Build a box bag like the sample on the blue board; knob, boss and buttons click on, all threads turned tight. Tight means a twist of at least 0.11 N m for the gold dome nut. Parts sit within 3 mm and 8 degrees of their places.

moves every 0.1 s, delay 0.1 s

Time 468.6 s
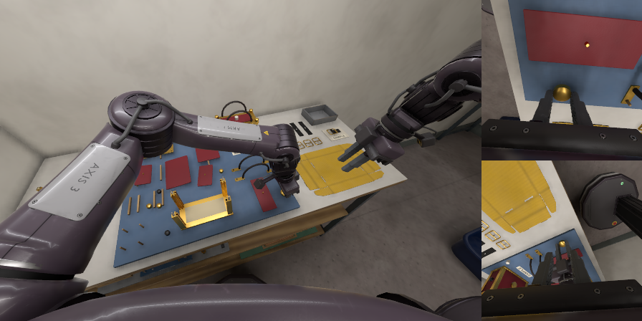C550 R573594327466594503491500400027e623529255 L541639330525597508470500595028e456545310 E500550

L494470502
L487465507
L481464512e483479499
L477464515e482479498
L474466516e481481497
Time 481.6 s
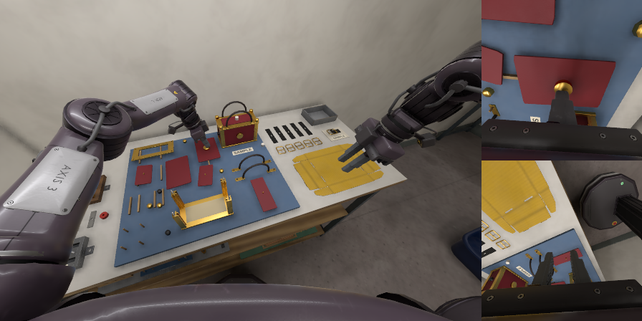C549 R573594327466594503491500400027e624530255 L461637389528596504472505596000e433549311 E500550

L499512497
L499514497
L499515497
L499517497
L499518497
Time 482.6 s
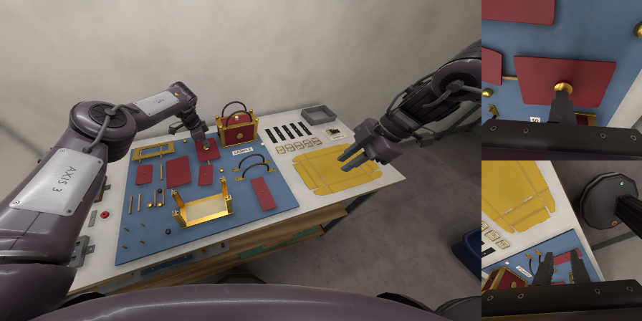C549 R573595328466594503491500400027e623529257 L461637391528596504472504596000e434550313 E500550

R499499500 L499502499500500500500
hold
hold
hold
L499498495
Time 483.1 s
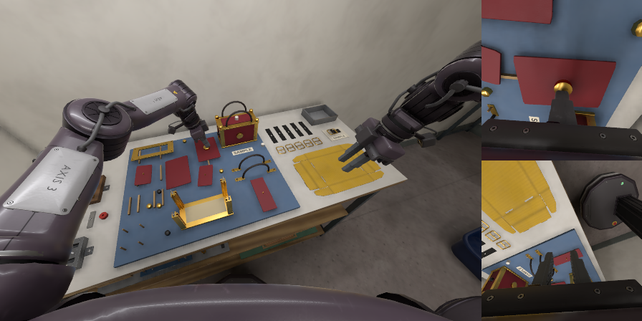C549 R573594327466594503491500400027e624529255 L461637389528596504472505596000e433549311 E500550

L499495496499500501538
L499495497
L500497497
hold
hold
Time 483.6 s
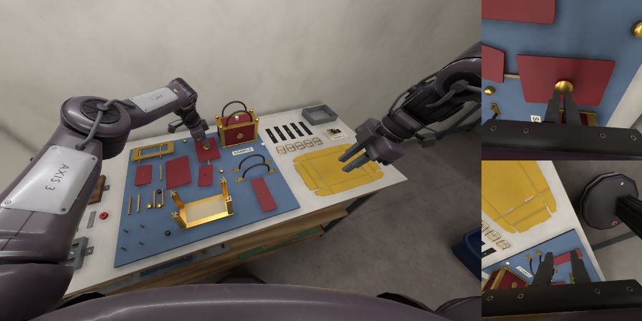C550 R573595326466594503491500400027e624530255 L461635389527596503472505596013e433548311 E500550

hold
hold
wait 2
L498502497
L497506497
L497508496
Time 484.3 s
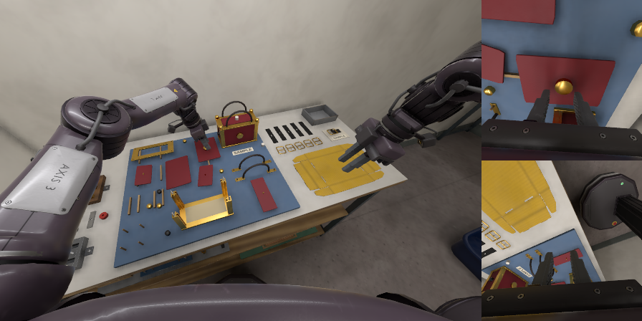C550 R573595326466594503491500400027e624530255 L461636389527596503472505596038e433548311 E500550

L497507496500500500462
hold
L499501498
hold
hold
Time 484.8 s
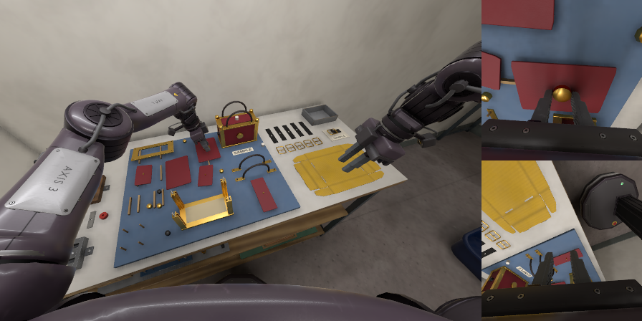C550 R573595326466594503491500400027e624530255 L461639388527596503472505596028e433550311 E500550

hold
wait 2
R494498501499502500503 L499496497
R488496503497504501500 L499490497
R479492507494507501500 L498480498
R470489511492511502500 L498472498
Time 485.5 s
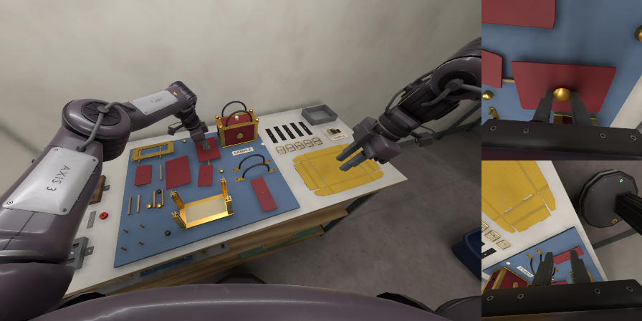C550 R570594328465594501487496401030e621526259 L461636388527596503472505596028e432547310 E500550

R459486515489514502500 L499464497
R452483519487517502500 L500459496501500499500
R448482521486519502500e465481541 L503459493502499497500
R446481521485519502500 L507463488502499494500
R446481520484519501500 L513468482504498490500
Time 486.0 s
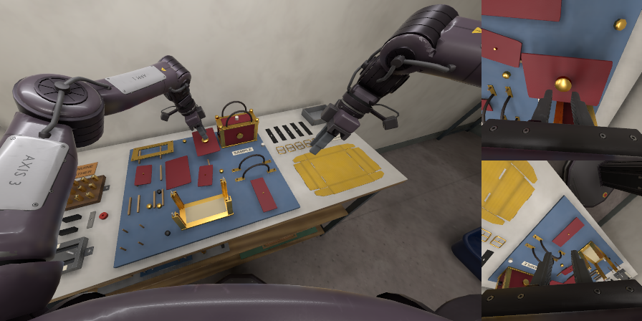C550 R545585338461591490458472413030e605517279 L462616387530595505471504596019e423534307 E500550

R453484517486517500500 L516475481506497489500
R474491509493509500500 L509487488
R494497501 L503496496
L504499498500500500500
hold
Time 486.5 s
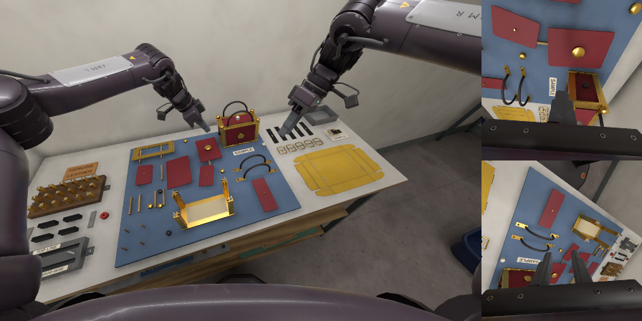C550 R530580345458589483443459428030e597515288 L467607381540591512469502595000e412534302 E500550

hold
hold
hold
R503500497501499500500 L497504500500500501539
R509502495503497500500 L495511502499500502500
